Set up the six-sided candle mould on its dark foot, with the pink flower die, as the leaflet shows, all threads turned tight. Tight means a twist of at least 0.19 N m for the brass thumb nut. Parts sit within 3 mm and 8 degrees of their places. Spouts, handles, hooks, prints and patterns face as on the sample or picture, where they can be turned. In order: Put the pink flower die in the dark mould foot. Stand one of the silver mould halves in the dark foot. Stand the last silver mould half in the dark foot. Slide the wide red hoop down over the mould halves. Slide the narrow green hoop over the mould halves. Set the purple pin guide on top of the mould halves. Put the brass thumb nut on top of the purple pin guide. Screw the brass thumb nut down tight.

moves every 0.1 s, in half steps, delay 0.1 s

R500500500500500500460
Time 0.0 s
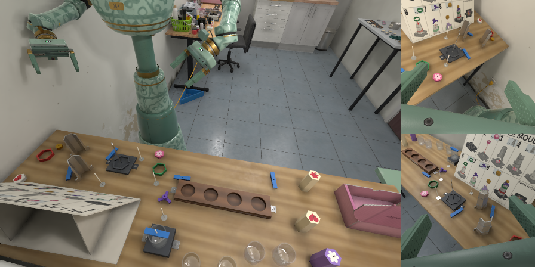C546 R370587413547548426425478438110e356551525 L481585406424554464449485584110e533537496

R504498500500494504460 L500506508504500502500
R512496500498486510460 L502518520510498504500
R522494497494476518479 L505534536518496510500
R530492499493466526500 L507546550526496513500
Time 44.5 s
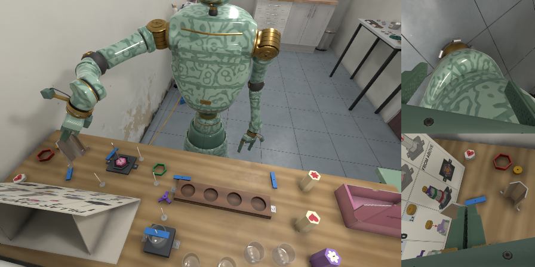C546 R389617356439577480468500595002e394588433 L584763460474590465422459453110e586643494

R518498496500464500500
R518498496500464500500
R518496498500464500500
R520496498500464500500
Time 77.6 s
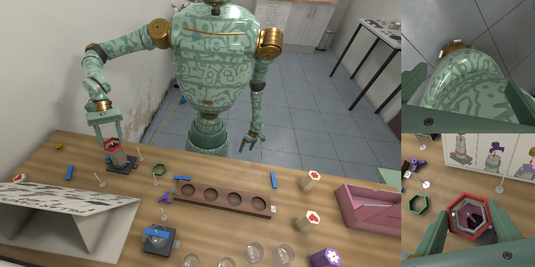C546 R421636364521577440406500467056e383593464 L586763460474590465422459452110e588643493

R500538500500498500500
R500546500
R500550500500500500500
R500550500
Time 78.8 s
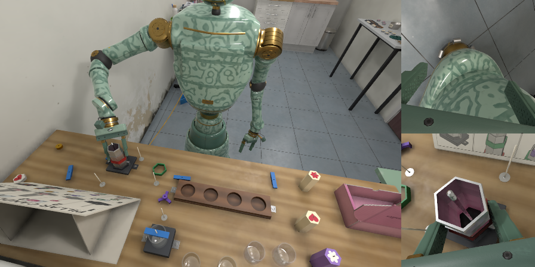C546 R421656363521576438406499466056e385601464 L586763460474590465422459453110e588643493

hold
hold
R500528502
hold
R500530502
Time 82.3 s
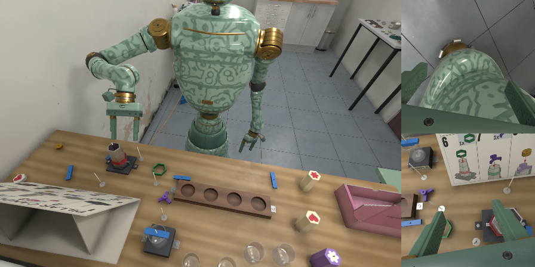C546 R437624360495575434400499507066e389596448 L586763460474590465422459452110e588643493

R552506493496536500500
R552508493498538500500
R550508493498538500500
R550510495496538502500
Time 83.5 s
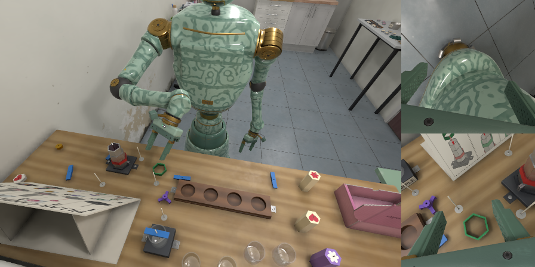C546 R460642357457571444420500560066e420609420 L586763460474590465422459452110e588643493

R500566500
R500556502
R500542502
R500528502
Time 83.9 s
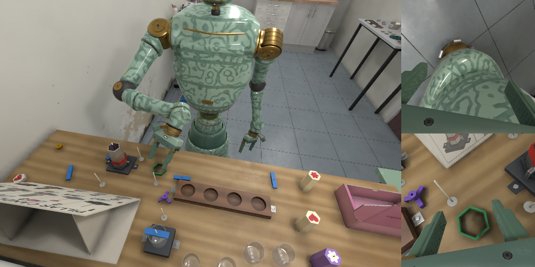C546 R460656357457571444420500560066e420614423 L586763460474590465422459452110e588643493

R500518500
R500508500
hold
hold
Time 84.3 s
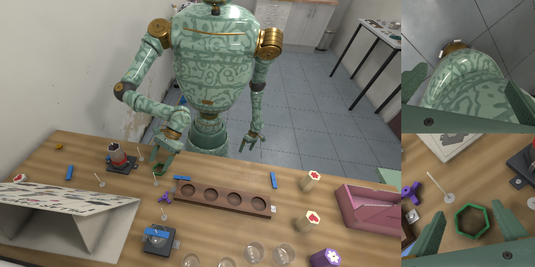C546 R460658357457571444420500560066e421615423 L586763460474590465422459452110e588643493

R500504500
R500510500
R500518500
R500526500
R502526500
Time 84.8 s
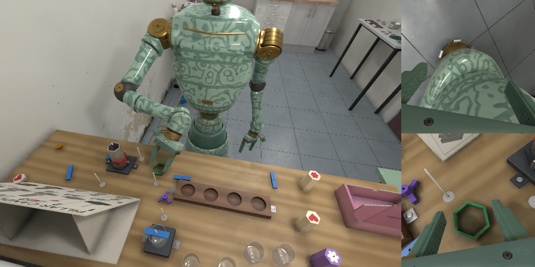C546 R460661357457571444420500560066e421616424 L586763460474590465422459452110e588643493

R502522500
R500516500
R500510500
hold
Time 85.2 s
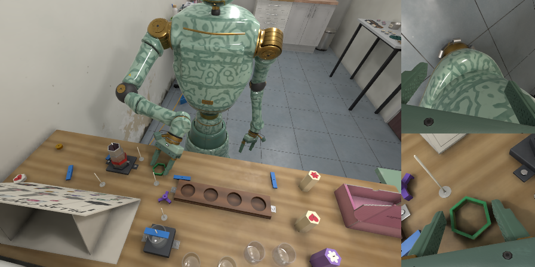C546 R461666357457571444420500560066e422617424 L586763460474590465422459452110e588643493

hold
R500500502500500500475
hold
hold
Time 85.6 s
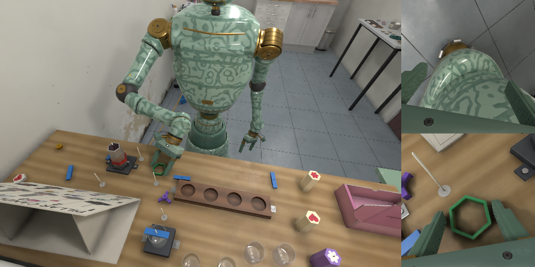C546 R461666357457571444420500560054e422617424 L586763460474590465422459452110e588643493

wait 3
R500496500
R500490500
R498478500
R494466502e490486494
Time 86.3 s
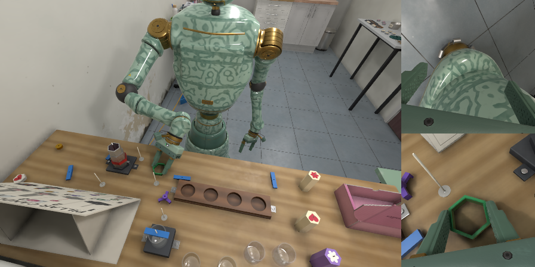C546 R460665357457571444420500560051e421617424 L586763460474590465422459452110e588643493

R486452502e482480496
R476440505500502500500e476476501
R462430507
R450428509
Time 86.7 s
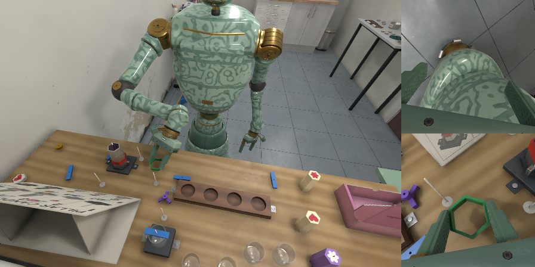C546 R457654358457571444420500561051e416611424 L586763460474590465422459452110e588643493

R440428509500504502500
R434430510
R430428510500504500500
R428430512
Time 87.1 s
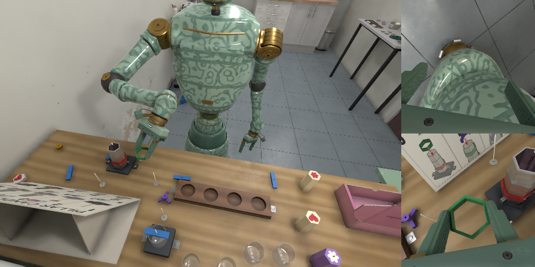C546 R445640359456570444421500562051e408606427 L586763460474590465422459452110e588643493

R426430512500504500500
R426434512
R434448512500504500500
R444464509
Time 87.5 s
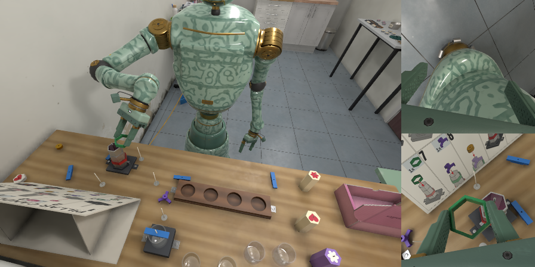C546 R430625362455571445423500563051e397597435 L586763460474590465422459452110e588643493

R458492507
R470514505500502502500
R482534502
R494546502
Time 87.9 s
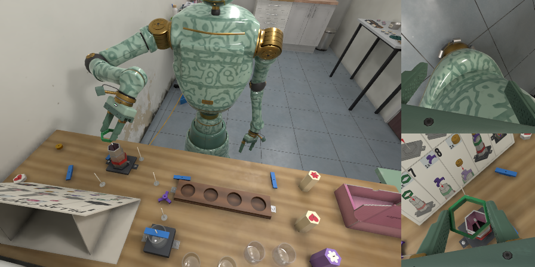C546 R420622363454571446424500565051e392594441 L586763460474590465422459452110e588643493

R500546502
R500536500
R500524500
R502514500
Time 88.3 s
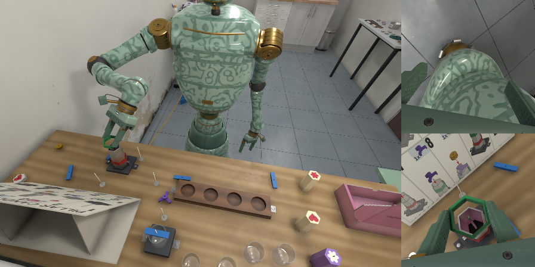C546 R419632364454570446424499565051e392598443 L586763460474590465422459452110e588643493

R502506502
hold
hold
hold
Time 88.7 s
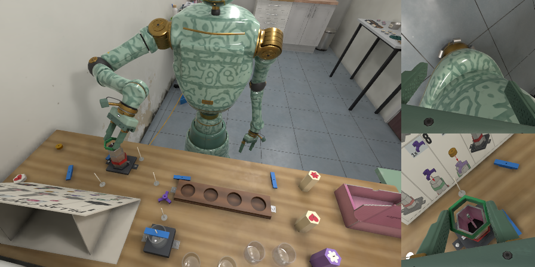C546 R419634364454570446424499565051e392599443 L586763460474590465422459452110e588643493

R500502498
R500506498
R500510500
R500514500
R502516500
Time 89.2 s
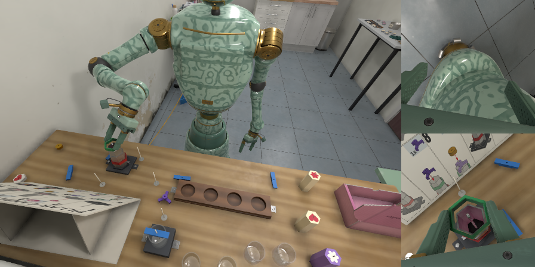C546 R419635363454570446424499565051e392599443 L586763460474590465422459452110e588643493

R502518500500500498500
R500522500
R500530502
R500536500
